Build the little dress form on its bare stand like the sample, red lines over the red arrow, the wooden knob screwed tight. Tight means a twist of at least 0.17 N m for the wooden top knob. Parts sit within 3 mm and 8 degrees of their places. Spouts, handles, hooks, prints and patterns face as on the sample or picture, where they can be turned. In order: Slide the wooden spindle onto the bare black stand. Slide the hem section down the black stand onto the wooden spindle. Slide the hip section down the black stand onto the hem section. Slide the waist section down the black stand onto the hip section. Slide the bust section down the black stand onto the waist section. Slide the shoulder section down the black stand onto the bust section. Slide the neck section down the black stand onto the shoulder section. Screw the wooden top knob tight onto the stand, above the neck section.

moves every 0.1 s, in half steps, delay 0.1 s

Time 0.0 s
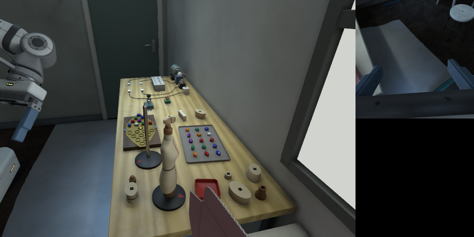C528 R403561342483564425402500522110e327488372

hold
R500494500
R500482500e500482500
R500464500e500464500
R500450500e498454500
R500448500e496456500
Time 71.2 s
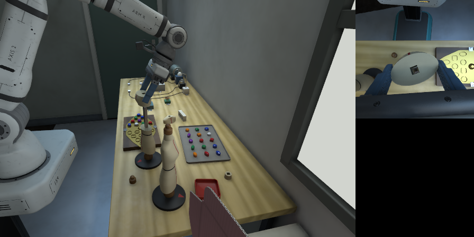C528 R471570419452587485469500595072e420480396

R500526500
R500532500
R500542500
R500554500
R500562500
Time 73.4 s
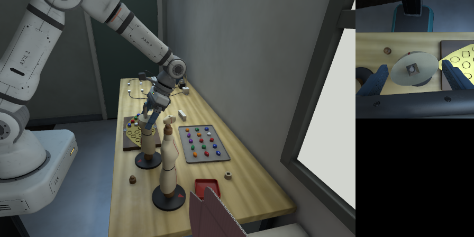C528 R471594419452586485469500595091e429487400

R534452543500488500500
R531470555500478500500
R523486554500468500500
R514498541500464500468
R507504529500462498500
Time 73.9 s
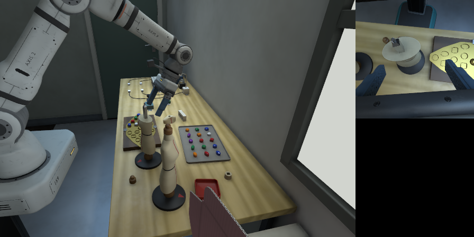C528 R478585430455587478456500590101e431490406

R506506525502460498500
R506508527502460500500
R508508527500462500500
R508510527500462498500
R506510527500462498500
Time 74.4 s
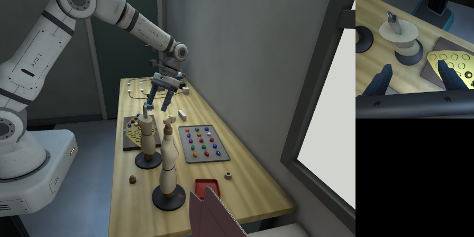C528 R480587437466587464427500569073e431493413

R504510526500462500500
R506510527502460500500
R506512527502460500500
R506512527500462498500
R505512529500462498500
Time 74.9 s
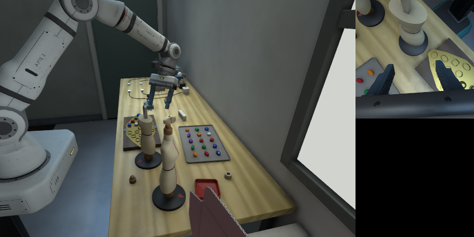C528 R482590444481587455408499539069e428494419

R505512529500462500500
R504512526502462500500
R506514527502462500500
R505514529500462500500
R505514531500460500500
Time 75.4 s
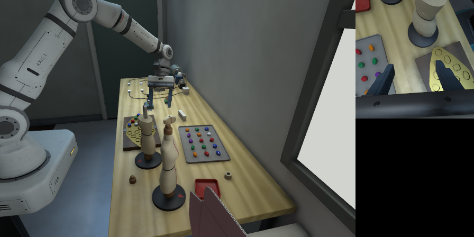C528 R483593452497588452400500505069e425495424

R505512529502460498500
R503512528502462498500
R503512528502462500500
R505514531500462500500
R505512531500460500500
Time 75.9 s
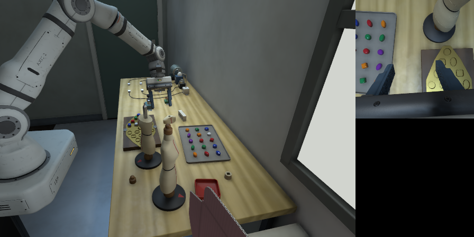C528 R485597460514588455405500469069e422495428

R503512530500460500500
R503512530502462500500
R503514530502462500500
R503514530502462500500
R503514532500462500500
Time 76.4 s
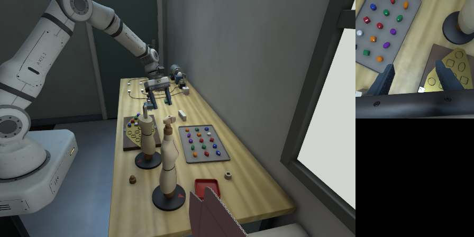C528 R486600468529588463422500438069e419495430

R503514532500462500500
R505514531500460500500
R503514530502460500500
R503514532502462500500
R503514532500462502500
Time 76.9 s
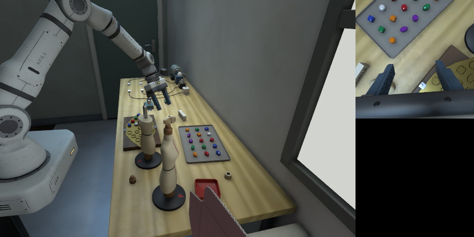C528 R487604476540589476449500414069e418495432

R503516532500462502500
R503516530500460500500
R501516530500460500500
R501516530502462500500
R501516530502462500500
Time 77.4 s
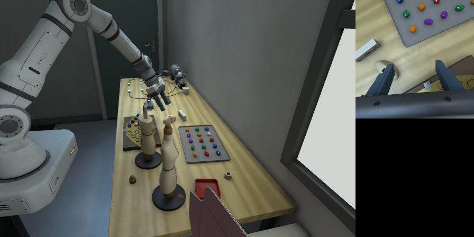C528 R487608485545589491482499402069e418496433

R501516530500462500500
R501516530500460502500
R501518530500460502500
R503520528500462500500
R501522528500462500500
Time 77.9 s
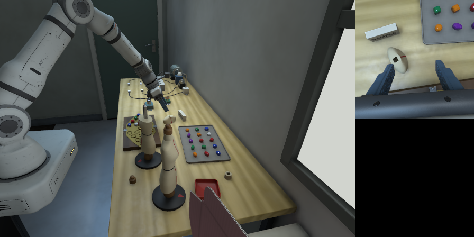C528 R488613493544590507518499402069e419497433

R502520526500464500500
R501512514502476500500
hold
hold
hold
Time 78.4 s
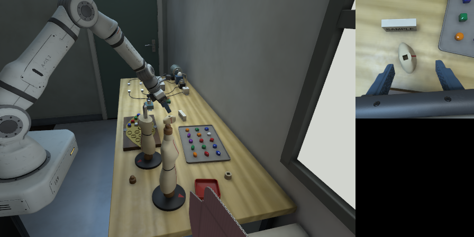C528 R488617498541589518541500409069e421500434

R501510510498496502500
R500520520498490502500
R502534526500488502500
R504540524500490502500
R510548519500492500500
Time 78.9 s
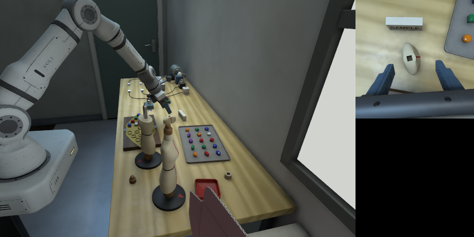C528 R488621501539590520546500411069e423503437

R511554515500494500500
R513554511
R513548509500500500487
R509538507
R506528503
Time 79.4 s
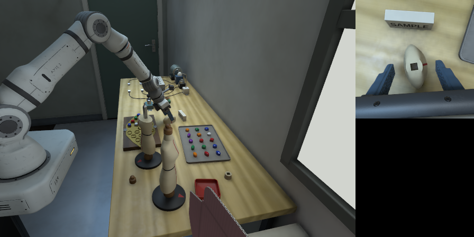C528 R491634505537590521550500413067e428513443

R504514500
R502504500
hold
R498500500500500500480
hold
hold
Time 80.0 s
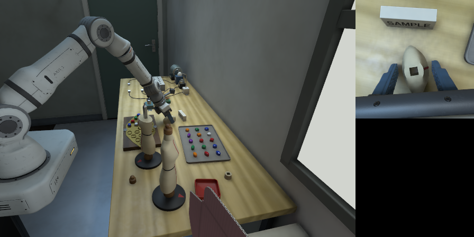C528 R492638505538590521550500413056e430516444

hold
hold
hold
R500498500
hold
R500498500500500500490
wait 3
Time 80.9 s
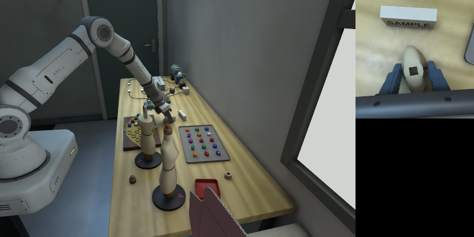C528 R492638505538590521550500413043e430516444

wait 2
R499470492
R496438482500502500500
R493412467500514500500
R490410457500526500500
R490414453500534500500
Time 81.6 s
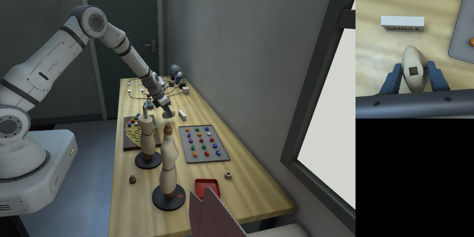C528 R491625501539590519544500410043e427508439

R491422449500538500500
R491426447500540500500
R489430445500542500500
R489430443498542500500
R487432441498540500500
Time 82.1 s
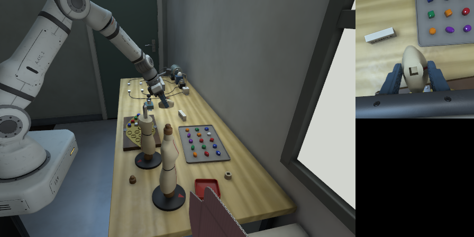C528 R488605487543590505510500400043e418494429

R488434439500540500500
R486436436500540500500
R486436434500540502500
R484438434498540502500
R484442430498540500500
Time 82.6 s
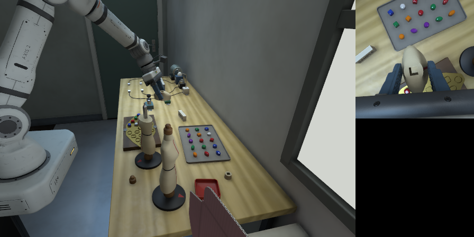C528 R485588470542590489474500403043e410484418

R485446428498540500500
R483448426500540500500
R481450426500540500500
R481454424500540500500
R481460422498540500500
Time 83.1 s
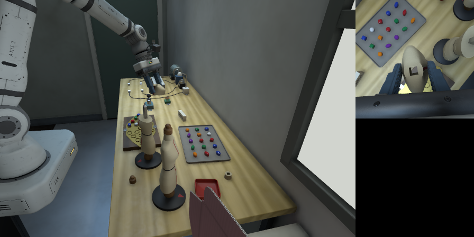C528 R480574451535590475441500419043e403477407

R480468418498540502500
R478474416500538502500
R478482414500538500500
R478492414498536500500
R481504424498526500500
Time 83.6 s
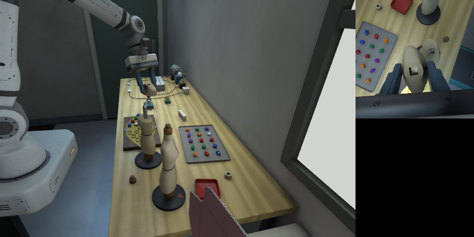C528 R475567429524590464417500445043e397473397

R485510440500514500500
R491508467500506500500
hold
hold
hold
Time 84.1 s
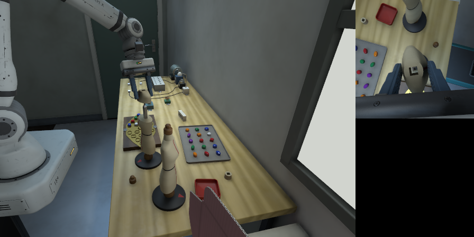C528 R472568419520590462412500453043e394471392

R500510498
R500520498498498500500
R500524498
R500524500
R500524500
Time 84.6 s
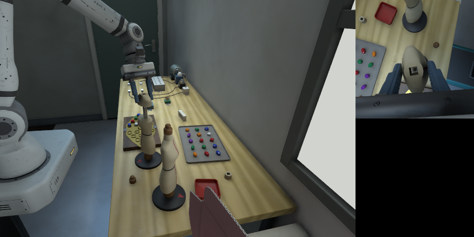C528 R472573419520590461412499452043e396472393

R500524500
R500524500
R500526500
R500534500
R500540500
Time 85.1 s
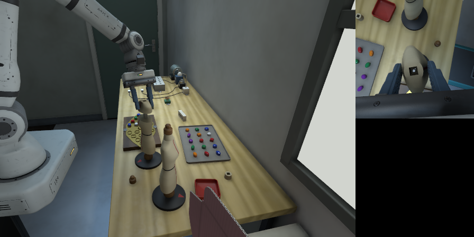C528 R472579419520590461412499453043e399473395

R500538500
R500528500
R500518500
R500510500
hold
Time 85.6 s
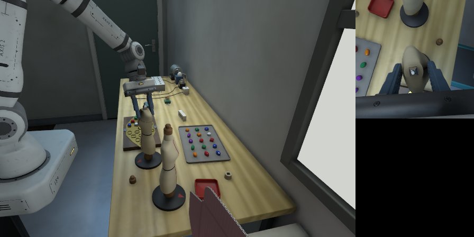C528 R472587419520590461412499452043e403475398

hold
R500502500500500500517
hold
hold
hold
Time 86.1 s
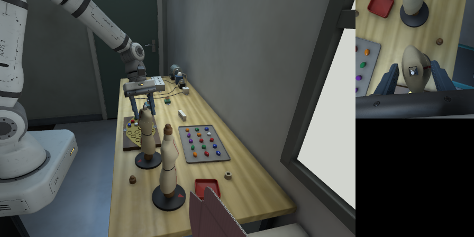C528 R472588419520590461412499452058e403475398

hold
hold
R498484504500500500510
R493460509
R496434504500498500500
R507416487500494500500
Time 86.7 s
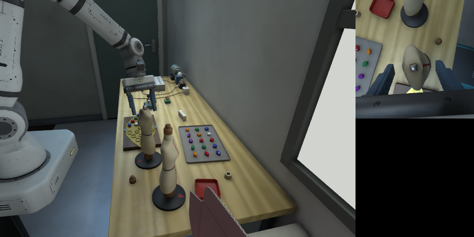C528 R472582420520590461412499452070e401474397

R532422463500486500500
R556448441500478500500
R574478435500472500482
R586500438500470500500
R593516448500470500500
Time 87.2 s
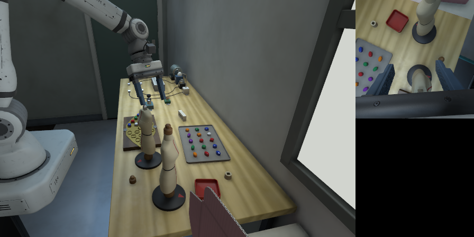C528 R484569408527590466422499438066e395471389

R596528457498470500500
R599538467498468498500
R599544475500468498500
R596550481500468498500
R594558485500470498500
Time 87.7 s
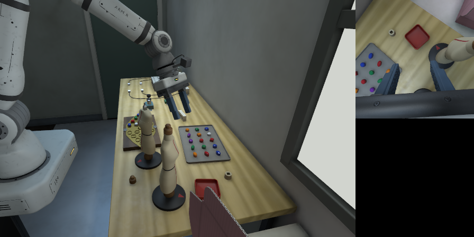C528 R509577398535590474442499419052e410475389

R589564488500470498500
R585568490500468500500
R581574493500468500500
R577582497500470498500
R570588499500470498500
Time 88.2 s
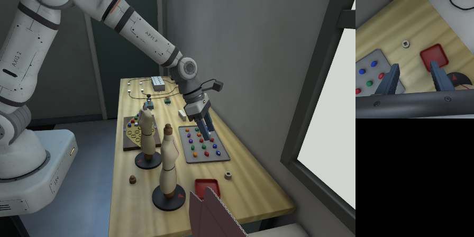C528 R532595395540590485467499406052e431486389

R562592500500468498500
R554594501500468498500
R548598504502470500500
R538596504502476500500
R528584503500484500500
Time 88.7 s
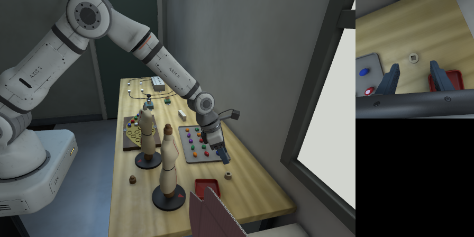C528 R546619395543590497493500400052e450502388

R516558501500490498500
R506526503
R500506500
hold
hold
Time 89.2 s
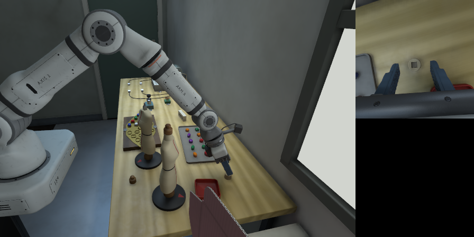C528 R549629395544590500499500400052e457511387

hold
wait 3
R502514502
R506530503
R508540503
R508536501500500502487
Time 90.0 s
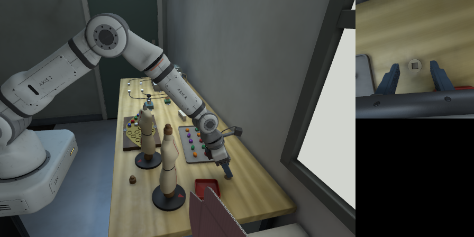C528 R550633395544590500499500400052e458513388

R506526501
R504516500
R502508500
R500502500
hold
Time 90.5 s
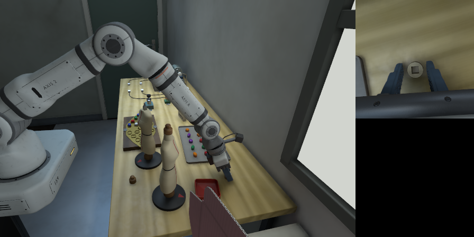C528 R551638396543590500499500400039e462518388

R500498500500500500480
R500498500
hold
hold
hold
hold
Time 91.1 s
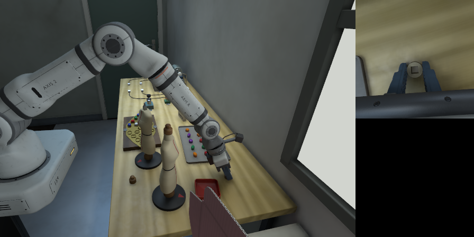C528 R551638396543590500499500400025e461518388

hold
R500500500500500498490
hold
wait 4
R492472501
R482444504500502500500
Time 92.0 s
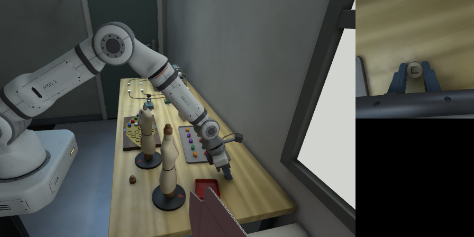C528 R551638396544590500499500400025e461518388

R467424511500508500500
R455420514500516502500
R448420515500522502500
R442420515500526500500
R436422518498530500500
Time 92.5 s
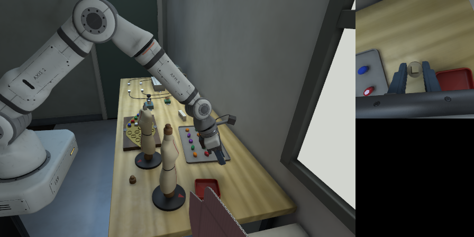C528 R543620398543590495489500401025e450503390

R432422520498532500500
R428422519500532502500
R426422519502532502500
R424426521500532502500
R421428525500532500500
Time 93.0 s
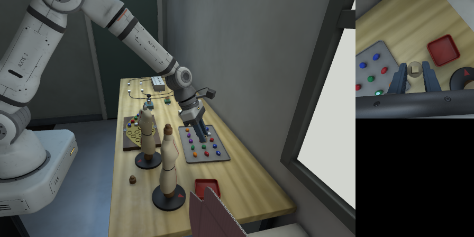C528 R525599403540590483462500407025e431487393

R419432525500532500500
R417432524500532502500
R415436526500532502500
R413440528500532502500
R411442528502534502500
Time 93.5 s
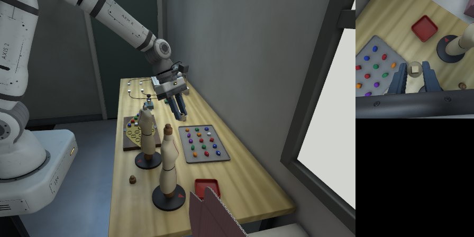C528 R504581410534590472437500422025e412477394

R409448528502532502500
R407458529500530502500
R409470530500526502500
R425486525500518502500
R444498519500510502500
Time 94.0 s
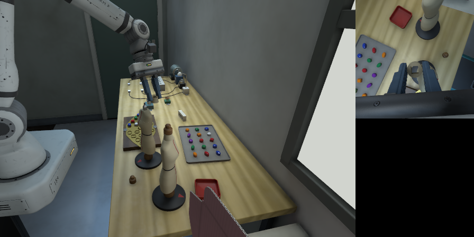C528 R480569417526590464419500442025e396472392

R469504511
hold
hold
hold
hold
